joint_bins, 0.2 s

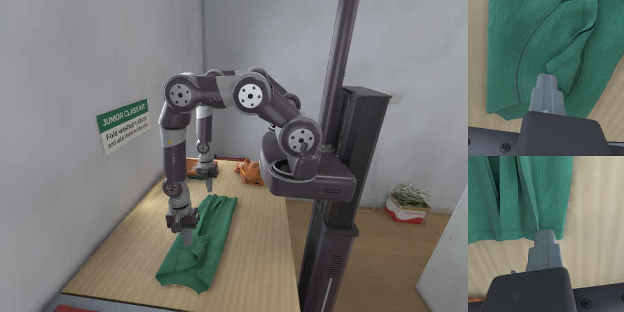R joints -8 53 28 95 0 9 -82, 378 -144 62, -9 -1 -100, 100 0 -9, 0. L joints 2 52 27 98 1 9 -93, 375 202 71, -10 -1 -99, -99 1 10, 0. Torso joints 844. Base. Camera 159 764 647, 11 -91 -40, -99 -12 2

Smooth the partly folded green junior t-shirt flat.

128 140 127 118 126 128 130 0 128 143 125 113 121 133 135 0 128 128 128 128
